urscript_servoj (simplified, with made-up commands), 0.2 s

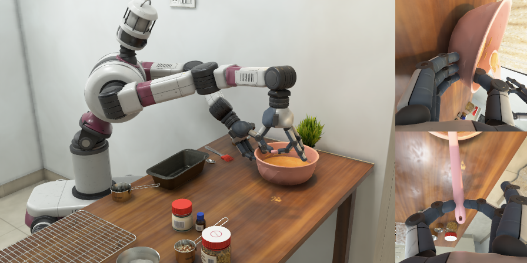R joints 135 4 -91 54 -107 95 145, 684 -573 174, -4 -10 -99, 91 -42 0, 12, tips 0 -18 129, 23 78 145, 0 11 131, -23 87 141. L joints 122 -14 75 70 49 37 63, 698 -315 59, 53 -62 -58, 39 -44 81, 15, tips 0 20 144, 23 -13 146, 0 -12 145, -23 -8 146. Torso joints 53. Camera 320 -1798 730, 9 93 -36, 99 -11 -3
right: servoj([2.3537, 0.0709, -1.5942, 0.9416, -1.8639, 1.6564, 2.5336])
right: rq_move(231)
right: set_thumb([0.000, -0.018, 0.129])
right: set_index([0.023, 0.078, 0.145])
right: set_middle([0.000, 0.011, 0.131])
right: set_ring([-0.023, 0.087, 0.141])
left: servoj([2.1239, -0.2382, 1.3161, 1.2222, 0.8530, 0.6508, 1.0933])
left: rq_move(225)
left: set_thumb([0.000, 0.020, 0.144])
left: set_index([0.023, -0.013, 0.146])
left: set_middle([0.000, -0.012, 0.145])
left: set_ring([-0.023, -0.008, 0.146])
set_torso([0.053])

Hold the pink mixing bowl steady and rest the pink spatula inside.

right: servoj([2.3065, -0.0247, -1.5919, 0.9886, -1.9113, 1.5868, 2.5759])
right: rq_move(254)
right: set_thumb([0.000, 0.001, 0.116])
right: set_index([0.023, 0.078, 0.144])
right: set_middle([0.000, -0.018, 0.108])
right: set_ring([-0.023, 0.089, 0.140])
left: servoj([2.1178, -0.2343, 1.3169, 1.2299, 0.8245, 0.6495, 1.1125])
left: rq_move(254)
left: set_thumb([0.000, 0.012, 0.142])
left: set_index([0.023, -0.009, 0.145])
left: set_middle([0.000, -0.009, 0.144])
left: set_ring([-0.023, -0.005, 0.145])
